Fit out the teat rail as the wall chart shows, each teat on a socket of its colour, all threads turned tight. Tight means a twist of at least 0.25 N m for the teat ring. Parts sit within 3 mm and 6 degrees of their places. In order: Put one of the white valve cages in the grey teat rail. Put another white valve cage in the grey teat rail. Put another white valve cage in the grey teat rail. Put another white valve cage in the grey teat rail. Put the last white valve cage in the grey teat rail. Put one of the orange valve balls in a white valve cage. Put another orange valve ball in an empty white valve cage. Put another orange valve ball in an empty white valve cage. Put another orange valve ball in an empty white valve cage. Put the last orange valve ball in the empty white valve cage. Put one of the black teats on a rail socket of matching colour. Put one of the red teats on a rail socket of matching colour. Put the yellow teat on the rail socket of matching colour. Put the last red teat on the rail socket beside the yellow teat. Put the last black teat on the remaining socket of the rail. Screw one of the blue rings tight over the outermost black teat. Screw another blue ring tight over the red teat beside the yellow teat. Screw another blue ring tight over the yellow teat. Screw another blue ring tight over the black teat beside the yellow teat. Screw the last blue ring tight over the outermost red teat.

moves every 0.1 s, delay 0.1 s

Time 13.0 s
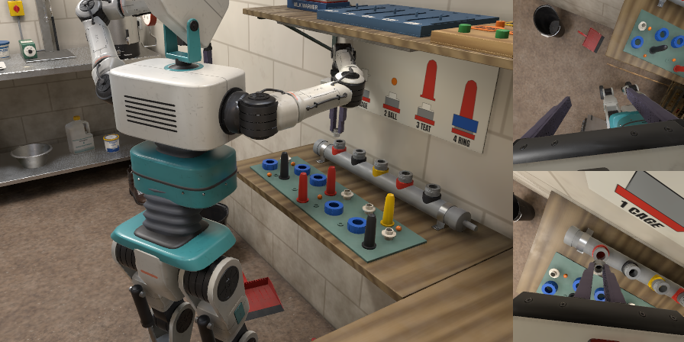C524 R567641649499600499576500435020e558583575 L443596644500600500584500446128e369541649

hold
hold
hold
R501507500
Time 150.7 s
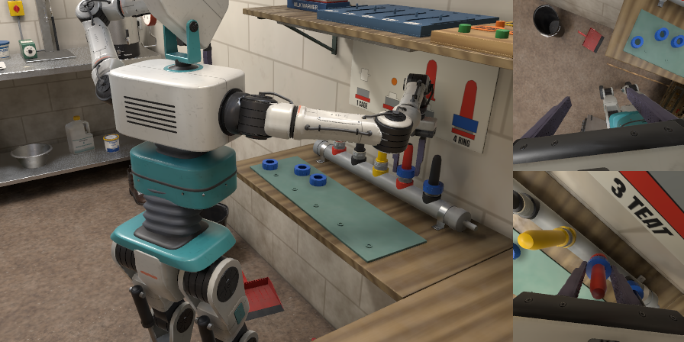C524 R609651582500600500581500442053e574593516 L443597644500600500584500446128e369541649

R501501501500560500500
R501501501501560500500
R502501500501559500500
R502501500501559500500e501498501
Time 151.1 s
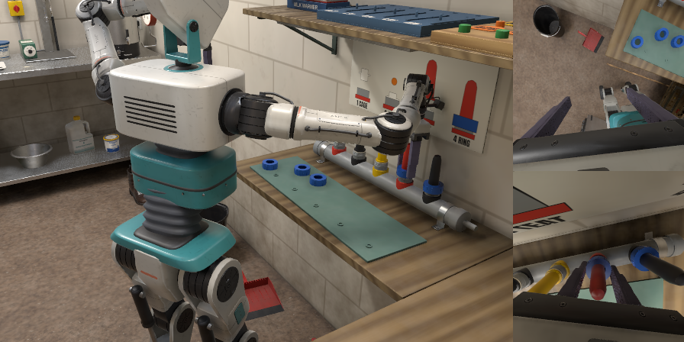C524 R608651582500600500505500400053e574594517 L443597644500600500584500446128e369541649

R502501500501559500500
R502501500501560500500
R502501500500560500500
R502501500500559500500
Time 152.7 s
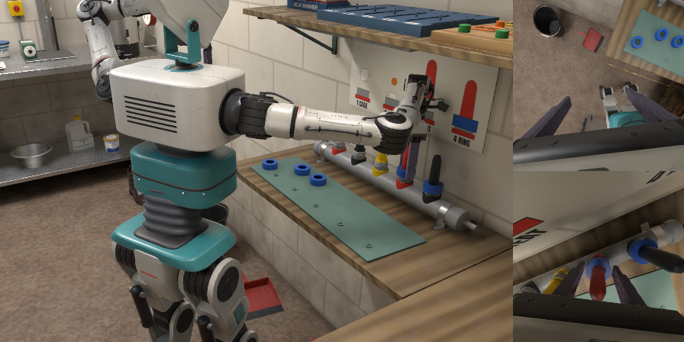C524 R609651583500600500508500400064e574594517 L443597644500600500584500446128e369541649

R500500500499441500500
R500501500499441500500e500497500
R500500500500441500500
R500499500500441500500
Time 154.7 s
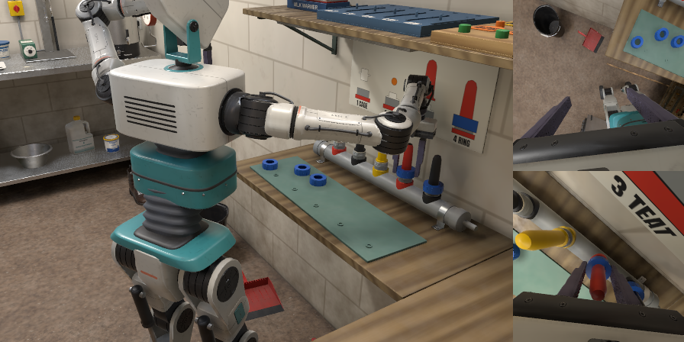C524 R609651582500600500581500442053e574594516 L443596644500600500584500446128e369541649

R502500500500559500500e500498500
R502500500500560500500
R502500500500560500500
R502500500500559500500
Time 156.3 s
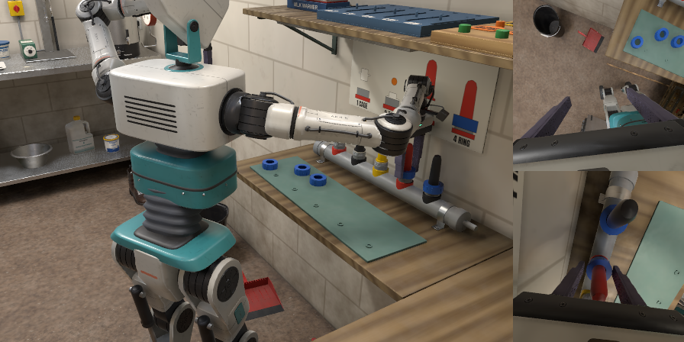C524 R609652583500600500427500432064e574595517 L443597644500600500584500446128e369541649

R499500500500441500500
R499501500500441500500
R500500499500441500500
R500500500500441499500e501495500
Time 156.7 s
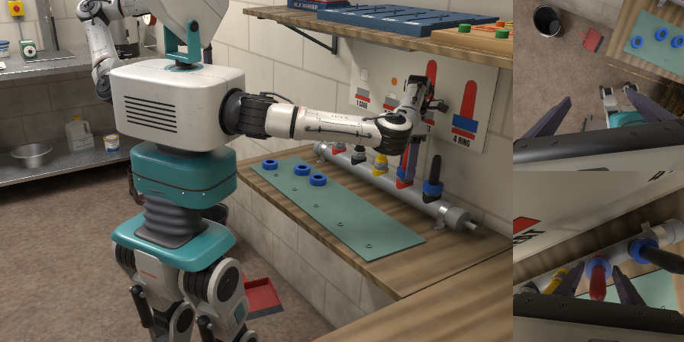C524 R609652583500600500508500400064e574595517 L443597644500600500584500446128e369541649

R500500500500440499500
R500500500500440500500
R501500500499441500500
R501500500500441500500
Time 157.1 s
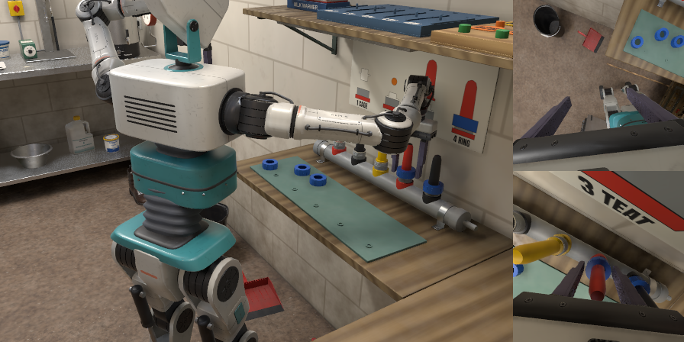C524 R609652583500600500583500444064e574594516 L443597644500600500584500446128e369541649

R500500500500441500500
R500500499500441499500
R500500500500441499500
R500500500500441500500e500497499
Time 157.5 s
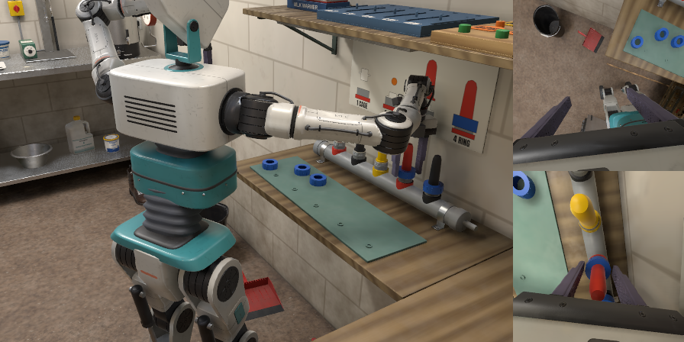C524 R609652582500600500598500519064e574594516 L443597644500600500584500446128e369541649

R500500500500445500483
R500499500500464500500
R500500500500485500500
R500500500500496500500
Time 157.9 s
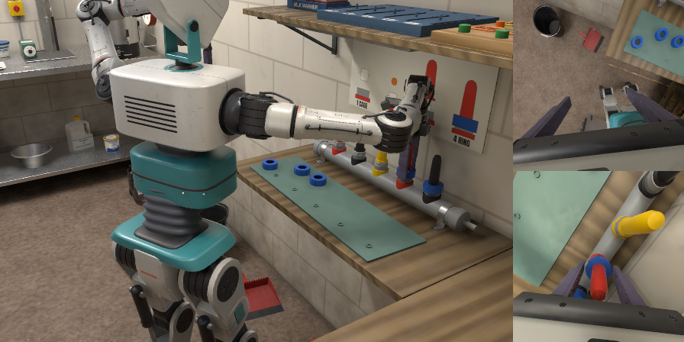C524 R609652582500600500557500582064e574593516 L443597644500600500584500446128e369541649

R500500500
hold
hold
R500500501500500500493
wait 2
R500500501500525500500
R500500501500550500500
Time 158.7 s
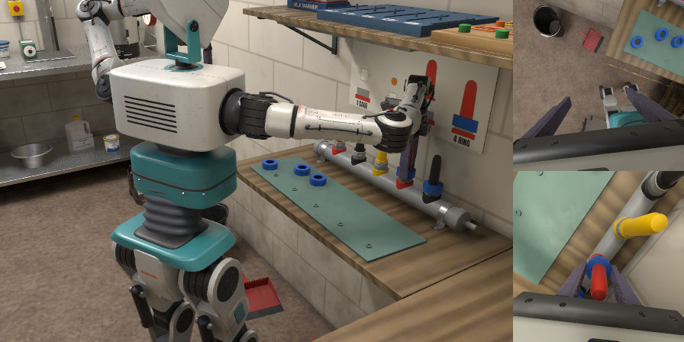C524 R609652582500600500556500583053e574593517 L443597644500600500584500446128e369541649

R500500501500559500504
R500500501500560500500e500497499
R500500501500560500500
R501500501500560500500
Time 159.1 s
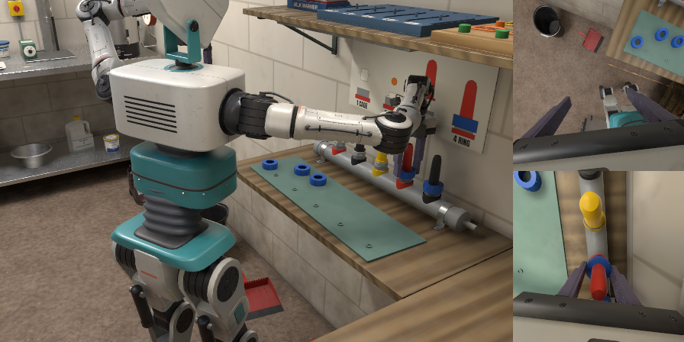C524 R609652582500600500599500517053e574593516 L443596644500600500584500446128e369541649

R501500501500560500500
R501500501500560500500
R501500501500560500500
R502500501500560500500
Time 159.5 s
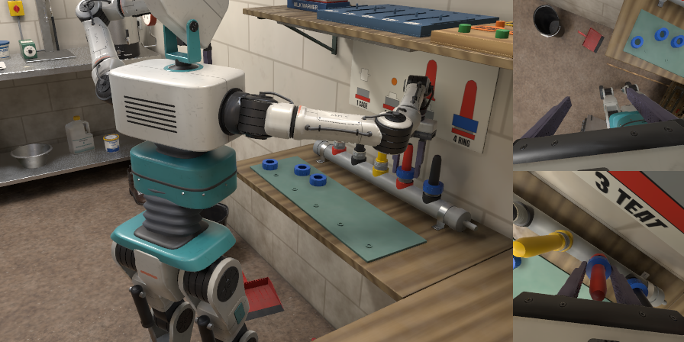C524 R608652582500600500575500434053e574594516 L443597644500600500584500446128e369541649

R502500501500560500500
R502500501500560499500e500499500
R502500501500560499500
R502500501500560500500
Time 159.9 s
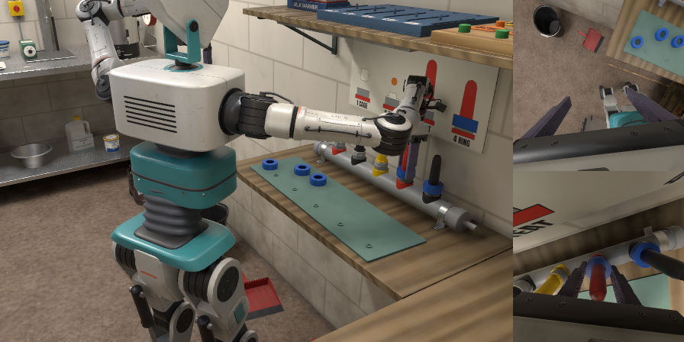C524 R608652583500600500506500400053e574594517 L443596644500600500584500446128e369541649

R502500500500561500500
R502500500500561500500
R502500500500560500500e500499500
R502500500500556500511
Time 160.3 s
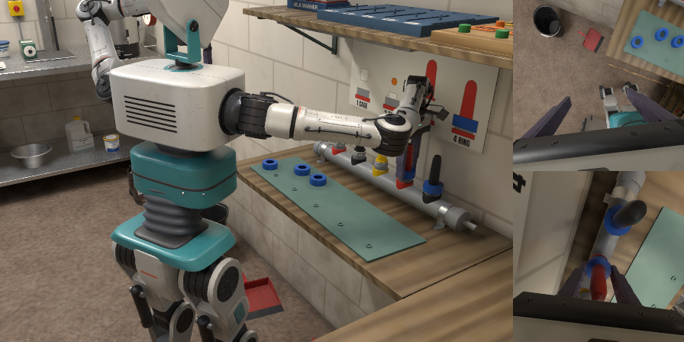C524 R608652583500600500419500442053e574595517 L443597644500600500584500446128e369541649

R502500500500537500500
R501500500500512500500
R500500499500480500500
R500500499500454500500
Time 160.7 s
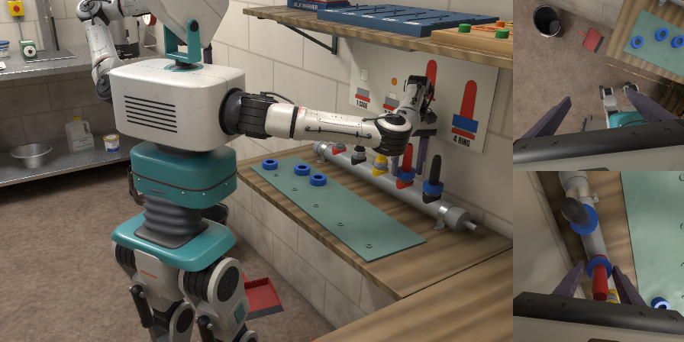C524 R609652583500600500400500492064e574595517 L443597644500600500584500446128e369541649

R500500500500443500500
R500501500500441500500
R500500500500440500500e500495498
R500500500500440500500
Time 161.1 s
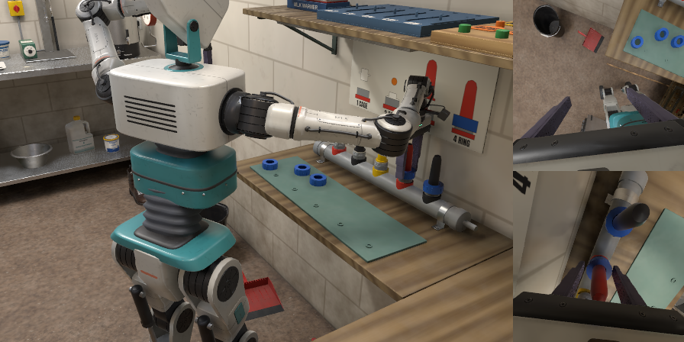C524 R609652583500600500435500424064e574595517 L443597644500600500584500446128e369541649

R500499500500441500500
R500500500500441499500
R500500500500441499500
R500500500499441500500
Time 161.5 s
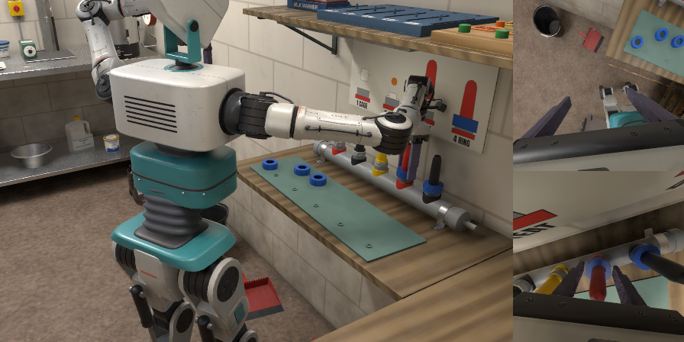C524 R609652583500600500508500400064e574594516 L443597644500600500584500446128e369541649

R500500500499441500500
R500500500500441500500
R500500500500441500500e500495498
R500500500500441500500
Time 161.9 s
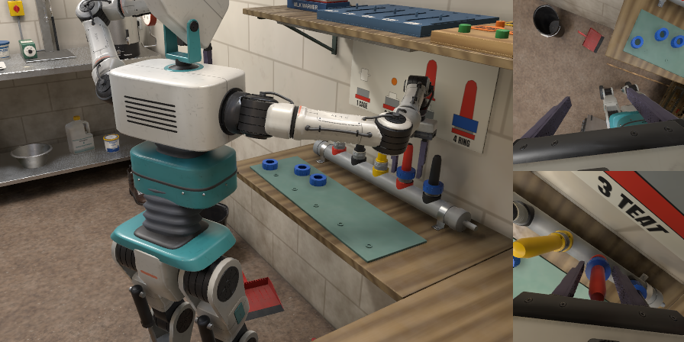C524 R609652583500600500589500454064e574594517 L443597644500600500584500446128e369541649

R500500500500441500500
R500501500500441500500
R500500500500440499500
R500500500500444499482
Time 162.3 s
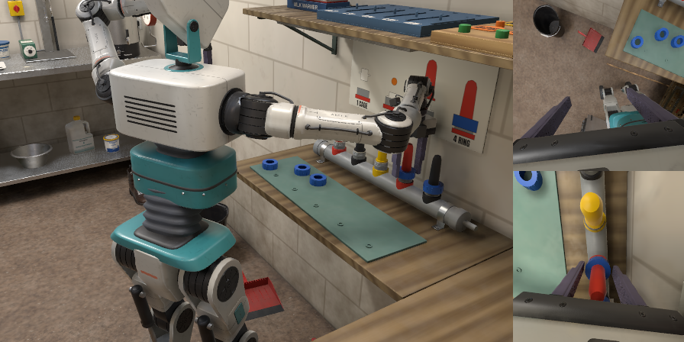C524 R609652583500600500591500540064e574593517 L443597644500600500584500446128e369541649

R500500499500464500500
R500500500500490500500
R500500500500521500500
R500500500500546500500e500497499
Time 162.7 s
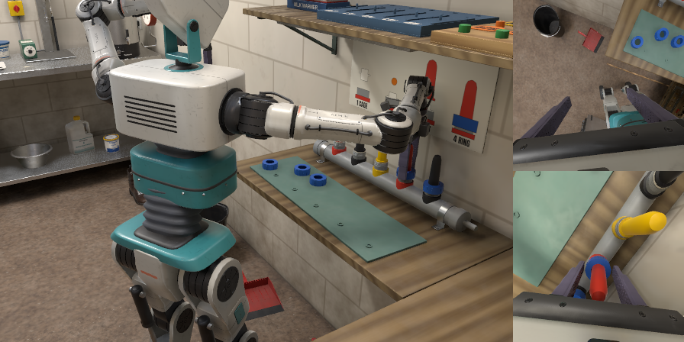C524 R609652583500600500557500582064e574593516 L443597644500600500584500446128e369541649

R501500501500557500500
R501500501500559500500
R501500501500560500500
R501500501500560500500
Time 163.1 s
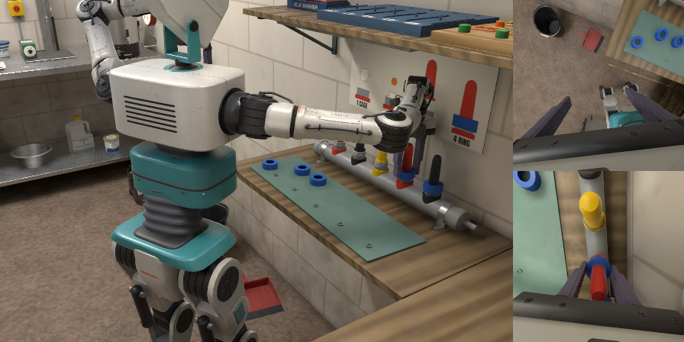C524 R609652582500600500599500517053e574593516 L443597644500600500584500446128e369541649

R501500501501559500500
R501500501501559500500
R502500501500560500500e500498500
R502500501500560500500
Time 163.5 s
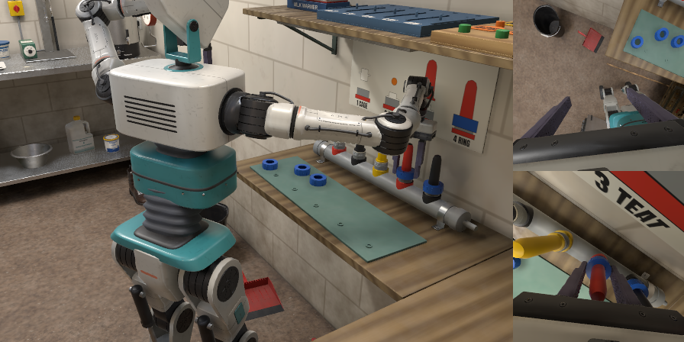C524 R609652582500600500575500433053e574594516 L443597644500600500584500446128e369541649

R502500501500559499500
R502500501500559499500
R502500501500560500500
R502500501500560500500
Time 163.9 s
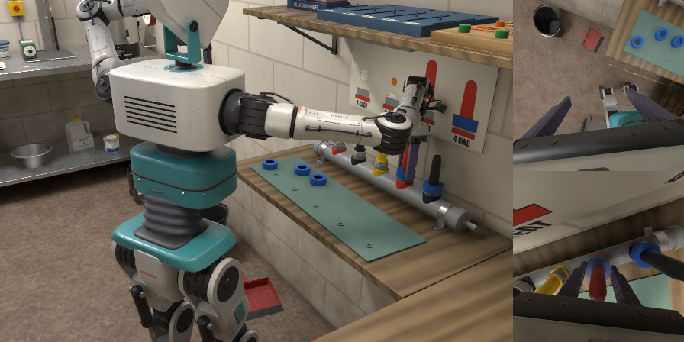C524 R608652583500600500506500400053e574594517 L443597644500600500584500446128e369541649

R502500500500559499500
R502500500500559499500e500499499
R502500500500560500500
R502500500500556500511
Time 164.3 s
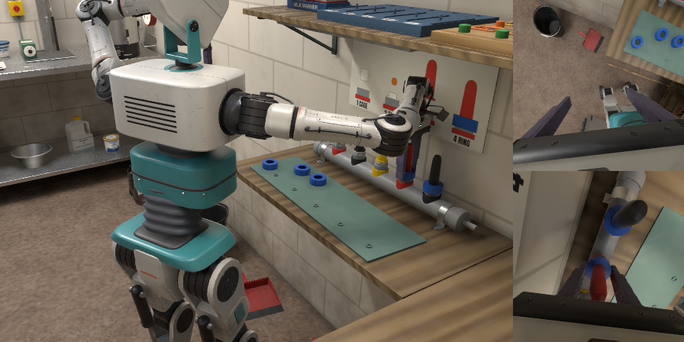C524 R609653583500600500418500442053e574595517 L443597644500600500584500446128e369541649

R501500500500536500500
R501500500500515500500
R501500500500504500500
hold
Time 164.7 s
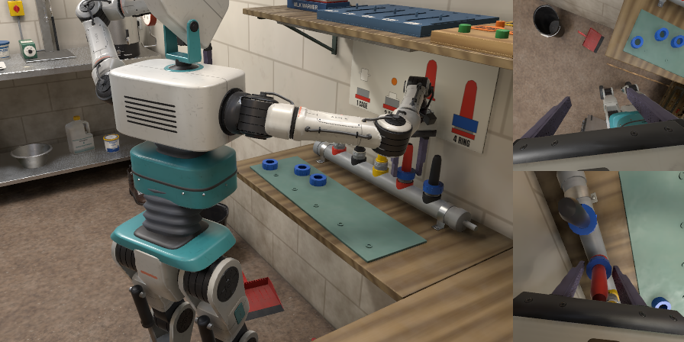C524 R609653583500600500400500493064e574596517 L443597644500600500584500446128e369541649

hold
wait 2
R499500500500477500500
R500500500500455500500
R500500500500447500500
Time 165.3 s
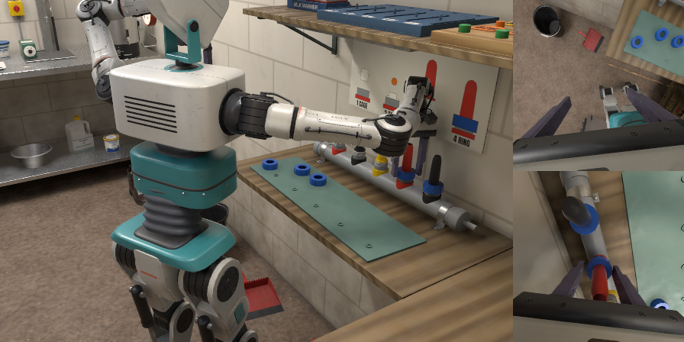C524 R609653583500600500402500481064e574596517 L443597644500600500584500446128e369541649

R500500500500446500500e500495498
R500500500500446500500
R500499500500447500500
R500500500500447500500
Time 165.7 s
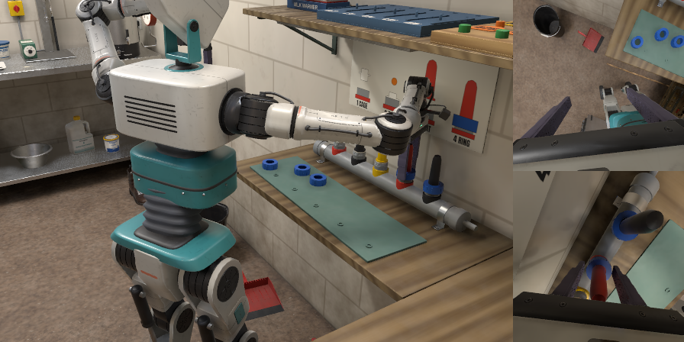C524 R609653583500600500438500422064e574594517 L443596644500600500584500446128e369541649

R500500500500446500500
R500500500500446500500
R500500500500446500500
R500500500500446500500
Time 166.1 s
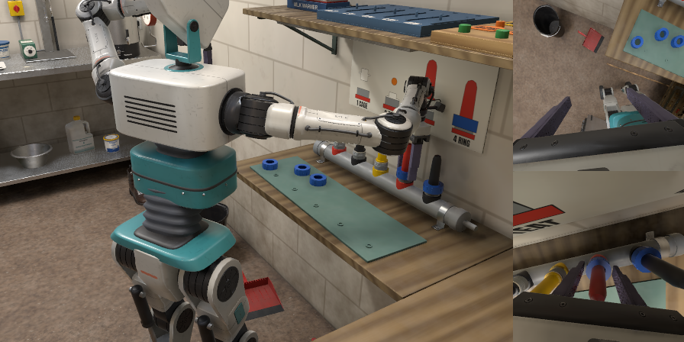C524 R609652583500600500524500403064e574595517 L443597644500600500584500446128e369541649

R500500500500447499500e500496498
R500500500500447499500
R500500500500446500500
R500500500499446500500
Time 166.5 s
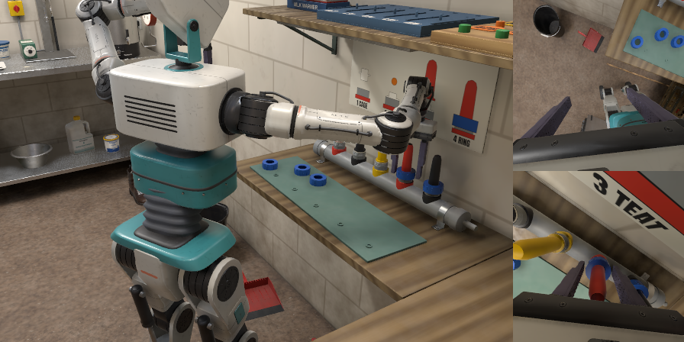C524 R609652583500600501587500451064e574594516 L443596644500600500584500446128e369541649

R500500500500447499500
R500500500500447500500
R500500499500450500500
R500500500500469500500
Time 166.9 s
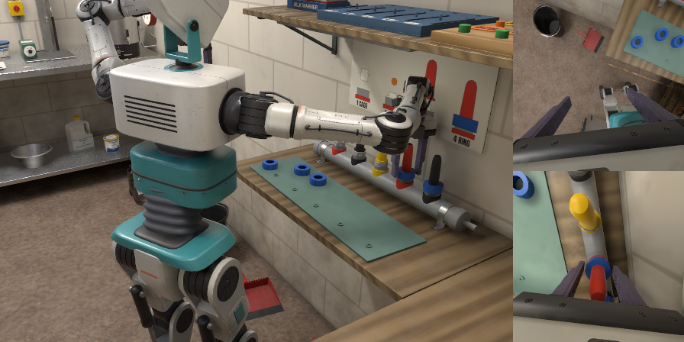C524 R609653583500600500596500529064e574594517 L443597644500600500584500446128e369541649

R500500500500489500500
hold
R500500500500500500479
hold
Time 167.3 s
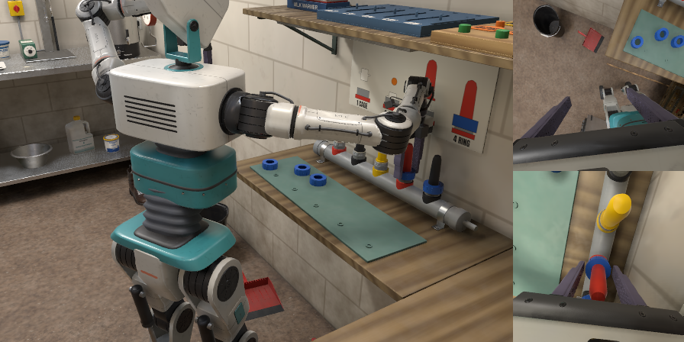C524 R609653583500600500584500555064e574594517 L443597644500600500584500446128e369541649

hold
R501500501
R501500501500504499500
R501500501500522499500e500498499
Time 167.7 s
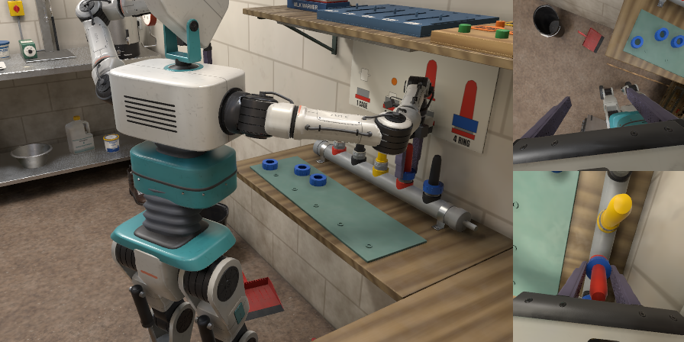C524 R609653582499600500584501555052e574594517 L443597644500600500584500446128e369541649

R501500501500542499500
R501500501500551499500
R501500501500552499500
R501500501500552499500
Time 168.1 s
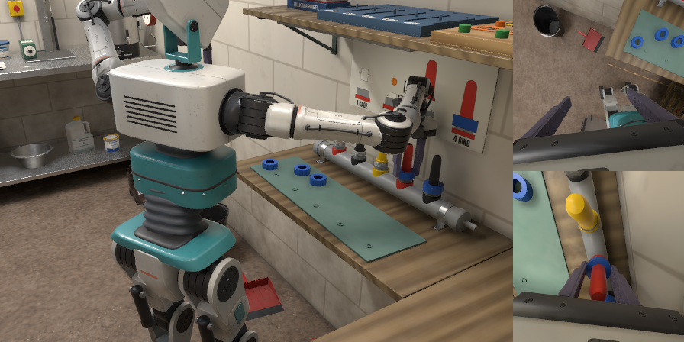C524 R609653582500600500600500506052e574594517 L443597644500600500584500446128e369541649

R501500501500552499500e500498499
R501500501500552499500
R501500501500552499500
R501500501500552500500
